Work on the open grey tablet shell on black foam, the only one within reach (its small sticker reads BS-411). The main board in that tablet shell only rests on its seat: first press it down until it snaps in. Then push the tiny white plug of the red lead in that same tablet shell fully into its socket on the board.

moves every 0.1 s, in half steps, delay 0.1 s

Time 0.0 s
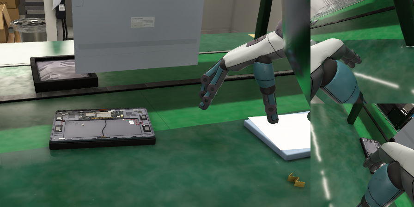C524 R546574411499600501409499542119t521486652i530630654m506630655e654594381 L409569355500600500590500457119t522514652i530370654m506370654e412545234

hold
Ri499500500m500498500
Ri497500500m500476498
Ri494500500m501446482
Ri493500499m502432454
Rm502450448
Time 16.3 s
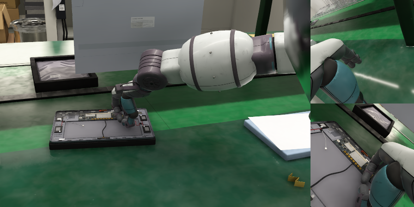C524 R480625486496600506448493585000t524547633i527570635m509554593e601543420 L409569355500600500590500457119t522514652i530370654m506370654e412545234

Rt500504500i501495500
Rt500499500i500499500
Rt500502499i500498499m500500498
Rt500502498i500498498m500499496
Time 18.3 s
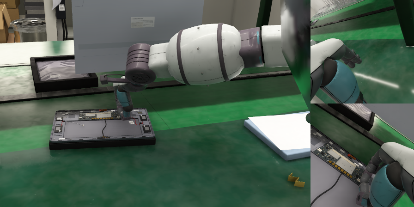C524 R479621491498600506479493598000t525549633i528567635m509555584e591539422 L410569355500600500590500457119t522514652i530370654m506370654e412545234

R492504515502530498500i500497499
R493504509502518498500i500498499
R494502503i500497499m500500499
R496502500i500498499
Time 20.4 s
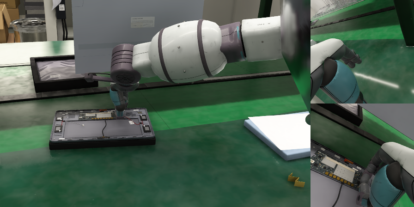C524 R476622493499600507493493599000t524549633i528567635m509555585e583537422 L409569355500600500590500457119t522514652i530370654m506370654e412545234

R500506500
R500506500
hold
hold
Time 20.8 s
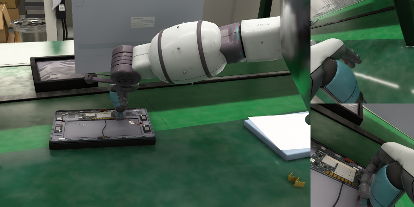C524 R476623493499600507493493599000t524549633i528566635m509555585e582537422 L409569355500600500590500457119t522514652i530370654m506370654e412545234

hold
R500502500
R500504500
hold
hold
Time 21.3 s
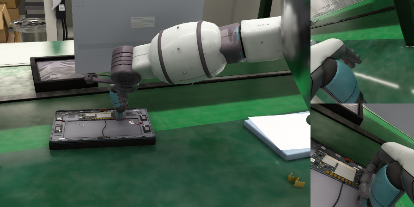C524 R476623493499600507493493599000t524549633i528566635m509555585e582537422 L410569355500600500590500457119t522514652i530370654m506370654e412545234

hold
Rt500501500i500499500
Rt500499500i500499500
Ri500501500
Rt500499500
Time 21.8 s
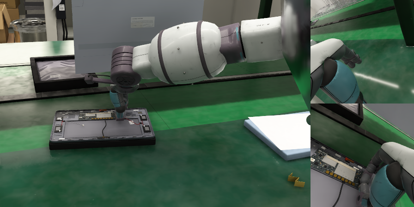C524 R476623493499600507493493599000t524548633i528566635m509555585e582537422 L410569355500600500590500457119t522514652i530370654m506370654e412545234

Rt500499500i500502500
Rt500498500i500502500
Rt500499500i499503500
hold
Rm500500502
Rt500499500i500501500m500500503
R500494500
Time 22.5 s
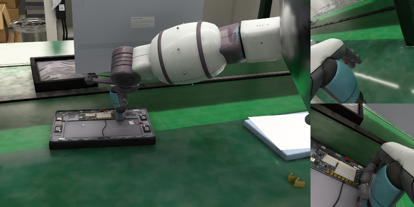C524 R476623493500600507493493599000t524547633i527570635m509555587e582537422 L409569355500600500590500457119t522514652i530370654m506370654e412545234

R500488500m500500503
R500486500m500500503
R500492500
Rm500500503
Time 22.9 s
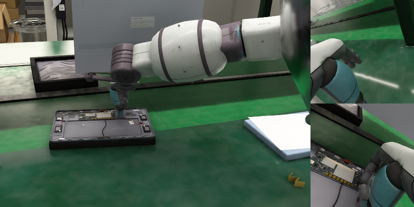C524 R476621493499600507493493599000t524546633i527571635m509555590e583537422 L410569355500600500590500457119t522514652i530370654m506370654e412545234

hold
Rm500500502
R500500498496496500500t500503500i500497500
R501498494488486499500t500504501i500496501
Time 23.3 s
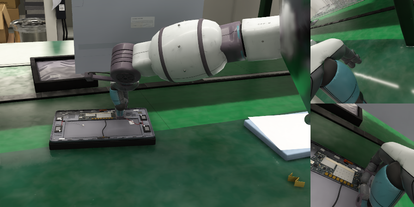C524 R476621493500600506492494599000t524546633i527570635m509555592e583537422 L409569355500600500590500457119t522514652i530370654m506370654e412545234

R503498492486484499500i500496500
R502502496492490499500t500504500i500496500
R500506498t500502499i500498499m500500499
R498508500t501503498i501496498m500499496
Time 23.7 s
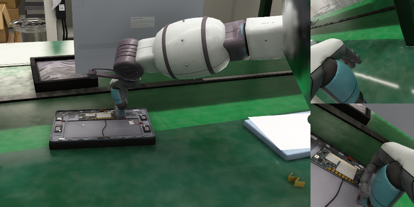C524 R476622492500600500484500599000t524550634i527567636m509555592e584537422 L410569355500600500590500457119t522514652i530370654m506370654e412545234

R500510500t501502499i501497499
R500514500t500502499m500500496
R502522500m500500497
R502528500t500502499m500501497
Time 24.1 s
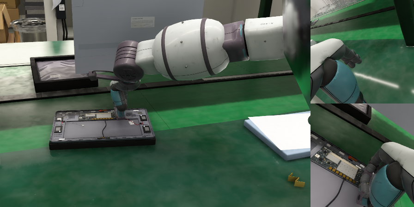C524 R476623492500600501484499599000t524550633i528565635m509554587e584537422 L410569355500600500590500457119t522514652i530370654m506370654e412545234

R504530500t500501499i500499500
R508526501i499500501m500500499
R510524501
R512524503i500501501
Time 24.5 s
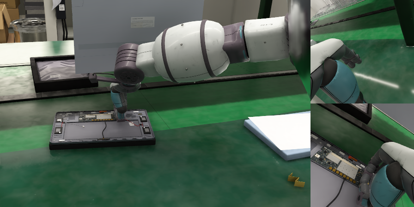C524 R476624492499600501484499599000t524549633i528565633m509554586e584537422 L410569354500600500590500457119t522514652i530370654m506370654e412545234

R514522503
R514522503t500501500
R514514503i500501502
R512502501
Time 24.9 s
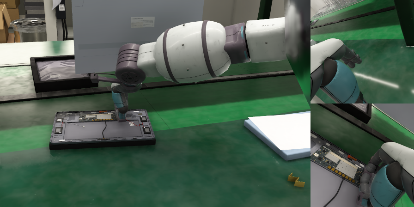C524 R477624492499600501484499599000t524549632i529565633m509554586e585538422 L410569355500600500590500457119t522514652i530370654m506370654e412545234

R512492503
R516486504
R514486501
Rt500501499
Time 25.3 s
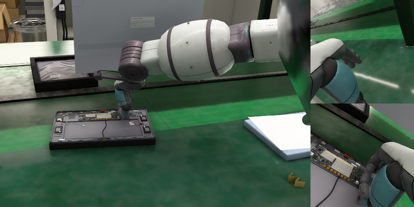C524 R480621492500600500484500599000t524549633i529566635m509554586e588538422 L410569355500600500590500457119t522514652i530370654m506370654e412545234

R502498500
hold
hold
hold
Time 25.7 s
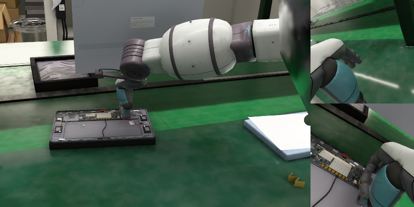C524 R480622493500600500484500599000t524549632i529566635m509554586e588538422 L409569355500600500590500457119t522514652i530370654m506370654e412545234

R492496495
R483494492i500499500
R478496494t501502500
R482502496
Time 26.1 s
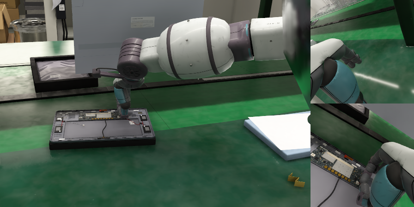C524 R477621491500600500484500599000t524549633i529566635m509554586e586537422 L409569355500600500590500457119t522514652i530370654m506370654e412545234

R488506499
R494506499e496508502
R500506500e504510500
R502508500i500498499e504508500
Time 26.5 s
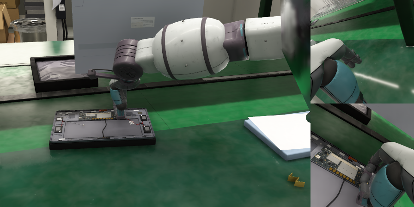C524 R476622491500600500484500599000t524549633i528566635m509554586e585538422 L409569355500600500590500457119t522514652i530370654m506370654e412545234

R500512500e500504500
R500516500e498502500
R502522500i500499500e498502500
R504526500
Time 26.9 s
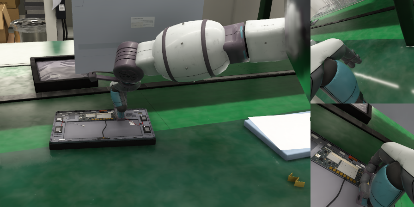C524 R476624491500600501484499599000t524549633i529565633m509554586e584538422 L410569355500600500590500457119t522514652i530370654m506370654e412545234

Rt500501499
R504520500
Ri500501502
hold
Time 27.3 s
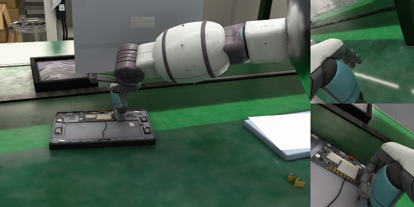C524 R476624491499600501484499599000t524549632i529565633m509554586e584538422 L410569355500600500590500457119t522514652i530370654m506370654e412545234

Rt500501500
R504518500
R506518501
R508518501
R510518501
R510518501
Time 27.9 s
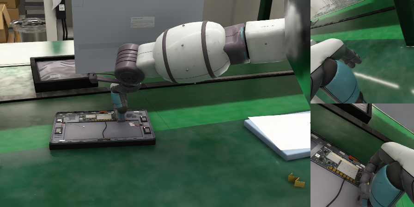C524 R476624491499600501484499599000t524549632i529565633m509554586e585538422 L410569355500600500590500457119t522514652i530370654m506370654e412545234

R512518501i499502502
R514518503
hold
Rt500500499
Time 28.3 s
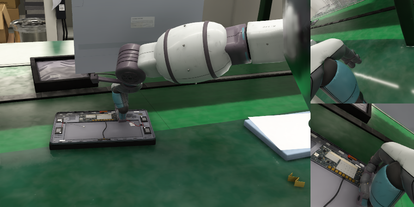C524 R477624491499600501484499599000t524549632i529565632m509554586e586539422 L410569355500600500590500457119t522514652i530370654m506370654e412545234

R506518501
hold
R506516501t500501500i500502503
R506506501
R506494501
R510488503
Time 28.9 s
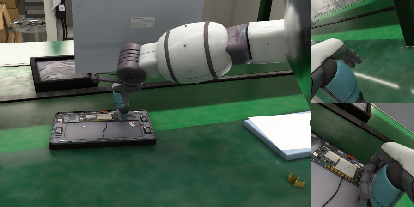C524 R478624491500600501484499599000t524548632i529565633m509554586e586539422 L410569355500600500590500457119t522514652i530370654m506370654e412545234

R514484503
R512488501t500502499i500498499m500500499
Ri500498499m500500497
Rt501503499
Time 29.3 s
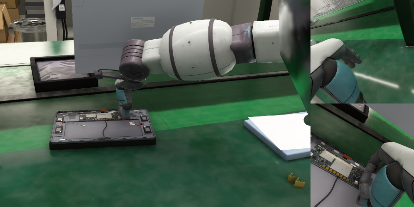C524 R480621492500600500484500599000t524549632i529566634m509554585e589539422 L410569355500600500590500457119t522514652i530370654m506370654e412545234

Rt501501500i500500501m500501497
R498500500m500501500
R494496497m500500501
R488496495t500501500i500499499m500499502
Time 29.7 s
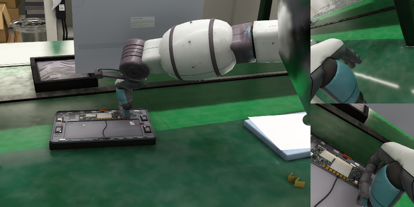C524 R480621492500600500484500599000t524549632i528567635m509555582e588538422 L409569355500600500590500457119t522514652i530370654m506370654e412545234

R482498494t500502500i500498499m500499502
R482502494t500503499m500500499
R488504497t500501500i500499500m500501499
R494506499m500501500
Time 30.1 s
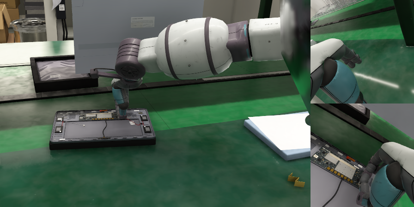C524 R477621491500600500484500599000t524550633i528566635m509554584e586537422 L409569355500600500590500457119t522514652i530370654m506370654e412545234

R498508500m500500501
R500510500m500500502
R502514500
R502516500m500500501
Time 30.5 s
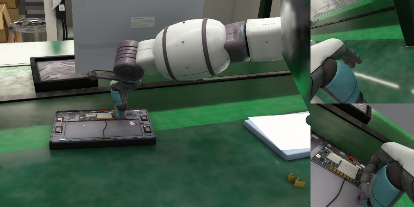C524 R476622491500600500484500599000t524549633i528566635m509555585e585538422 L409569355500600500590500457119t522514652i530370654m506370654e412545234

R504524500i500499500
R504530500
R506526501
R508522501
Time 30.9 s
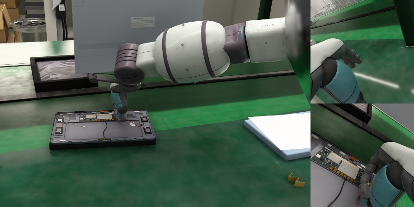C524 R476624491499600501484499599000t524549633i529565633m509555585e584538422 L410569355500600500590500457119t522514652i530370654m506370654e412545234

R510522501i500501502
R512522501
R514522501
R516522504
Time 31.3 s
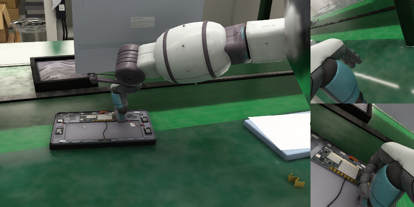C524 R477624491499600501484499599000t524549633i529565632m509555585e585538422 L409569354500600500590500457119t522514652i530370654m506370654e412545234

R516522504
R512514501t500501500
R510504501t501503499i500500501m500500499
R508492501m500500498
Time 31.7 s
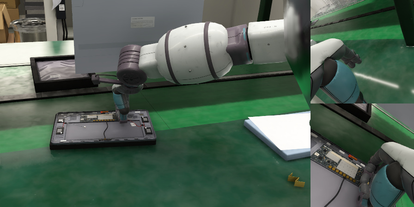C524 R478624491500600501484499599000t524549633i529565633m509555585e587538422 L409569355500600500590500457119t522514652i530370654m506370654e412545234

R510484503i500499501m500500497
R514480503m500500497
R510484501i500498500
Rt501503499
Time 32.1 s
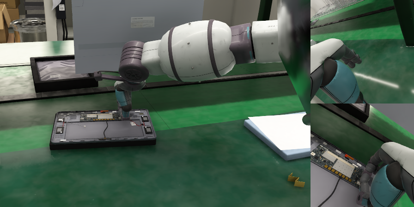C524 R480621491500600500484500599000t524549633i529566635m509555582e589538422 L409569355500600500590500457119t522514652i530370654m506370654e412545234

Rt501504499i500497499
Rt500502500i499499500
Rt500501499m500500501
Rm500500502
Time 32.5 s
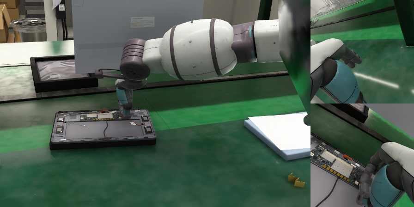C524 R480621491500600500484500599000t524549633i528566635m509555581e589538422 L409569355500600500590500457119t522514652i530370654m506370654e412545234

R498502498m500500503
R490506497
R488512495m500500502
R492518497
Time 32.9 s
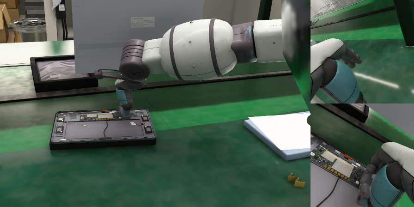C524 R479622491500600500484500599000t523549633i528566635m509555584e588538422 L410569355500600500590500457119t522514652i530370654m506370654e412545234

R498524500
R502528500
R502530500
Rt501504499i500499501m500500499
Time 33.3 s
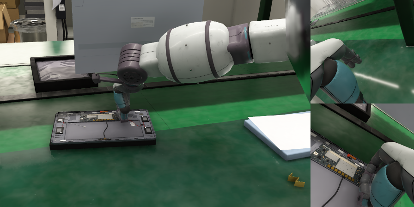C524 R478624491500600501484499599000t523549633i528564633m509555585e586538422 L410569355500600500590500457119t522514652i530370654m506370654e412545234

R504522500i500499501m500500498
R504522500m500500497
hold
R504512500t501503499i500500501m500500499
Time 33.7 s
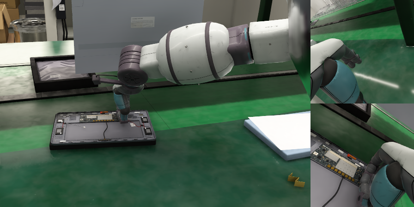C524 R478625490499600501484499599000t524549633i528564633m509555582e586538422 L410569354500600500590500457119t522514652i530370654m506370654e412545234

R502494500t501500500i500503502m500500503
R504480502t500497500i499506502m500499509
R504472502t500496501i499507502m500499510
R508472497m500500507
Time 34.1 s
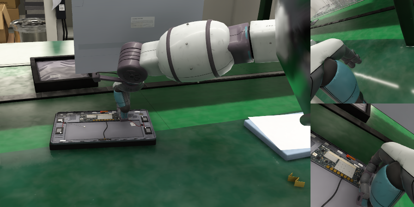C524 R479621491500600500484500599000t524547633i528570635m509554590e588538422 L409569355500600500590500457119t522514652i530370654m506370654e412545234

R511476489t500498500
R511484489i499500500
Rt501500500i500499500
R502500498
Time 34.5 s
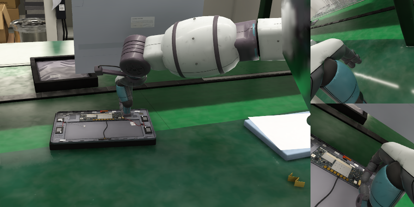C524 R481618489500600500484500599000t524545633i527572636m509554592e591538422 L410569355500600500590500457119t522514652i530370654m506370654e412545234

hold
hold
hold
R504490480t500496500i500504500
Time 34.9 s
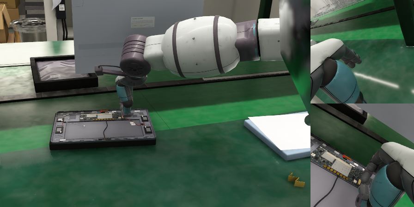C524 R481618489500600500484500599000t524545633i527571636m509554592e591538421 L410569355500600500590500457119t522514652i530370654m506370654e412545234

R506478458t500493500i499507500
R510460439t500490501i499510500
R511446427t500489500i498511499
R511436427t500489500i499511500
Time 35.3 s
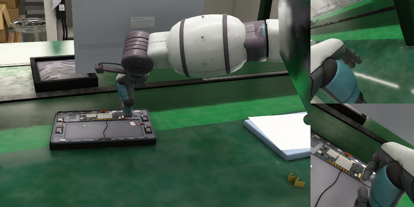C524 R483611478500600501484499599011t524536634i526581635m509554592e599539420 L409569355500600500590500457119t522514652i530370654m506370654e412545234

R509430433t500489500i499511500
R507436448t499488505i498511505
R505450464t497489510i497510510
R502472480
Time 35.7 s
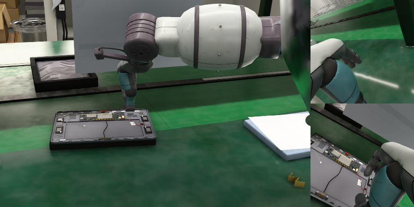C524 R485598466500600501484499599032t523522638i524595640m509554592e604540419 L410569355500600500590500457119t522514652i530370654m506370654e412545234

hold
Rt500499501
hold
hold
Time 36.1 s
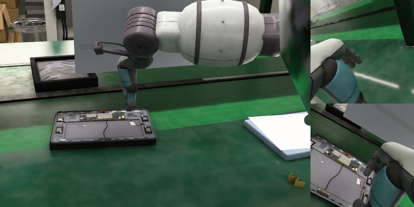C524 R485597465500600500484500599037t522518643i522598645m509554592e604540419 L409569355500600500590500457119t522514652i530370654m506370654e412545234

hold
hold
hold
hold
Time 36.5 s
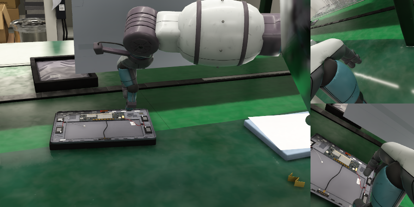C524 R485597465500600500484500599038t522518643i522598645m509554592e604540419 L409569355500600500590500457119t522514652i530370654m506370654e412545234

hold
hold
hold
hold
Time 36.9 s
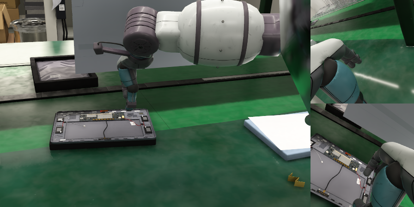C524 R485597465500600500484500599038t522518643i522598645m509554592e604540419 L409569355500600500590500457119t522514652i530370654m506370654e412545234

done
